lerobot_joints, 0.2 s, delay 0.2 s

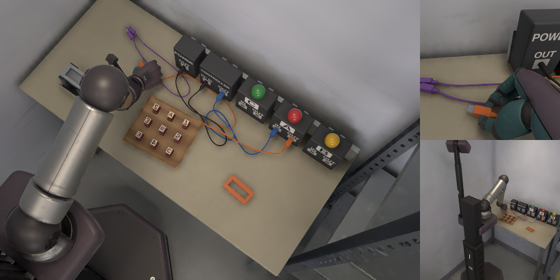R joints -3 65 14 101 13 -35 27, 612 175 21, 24 51 -83, 90 -43 0, 3, tips 16 33 124, 16 58 126, 6 44 70, -9 40 62, -21 39 56. Torso joints 804. Camera 183 -386 1461, 24 16 -96, 58 -81 0
{"j1.pos": -3.2, "j2.pos": 65.4, "j3.pos": 14.4, "j4.pos": 100.7, "j5.pos": 12.6, "j6.pos": -35.4, "j7.pos": 27.1, "grip.pos": 3, "thumb_x.pos": 15.6, "thumb_y.pos": 33.1, "thumb_z.pos": 124.4, "index_x.pos": 15.7, "index_y.pos": 58.5, "index_z.pos": 125.7, "middle_x.pos": 6.3, "middle_y.pos": 43.9, "middle_z.pos": 70.0, "ring_x.pos": -9.4, "ring_y.pos": 40.3, "ring_z.pos": 61.7, "little_x.pos": -20.6, "little_y.pos": 39.4, "little_z.pos": 55.9, "t1.pos": 803.6}

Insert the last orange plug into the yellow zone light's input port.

{"j1.pos": -3.3, "j2.pos": 60.3, "j3.pos": 14.4, "j4.pos": 103.3, "j5.pos": 14.4, "j6.pos": -33.1, "j7.pos": 26.6, "grip.pos": 0, "thumb_x.pos": 15.8, "thumb_y.pos": 38.4, "thumb_z.pos": 123.4, "index_x.pos": 17.0, "index_y.pos": 52.3, "index_z.pos": 123.8, "middle_x.pos": 6.3, "middle_y.pos": 43.9, "middle_z.pos": 67.1, "ring_x.pos": -10.4, "ring_y.pos": 41.2, "ring_z.pos": 59.4, "little_x.pos": -20.5, "little_y.pos": 40.4, "little_z.pos": 53.5, "t1.pos": 803.7}
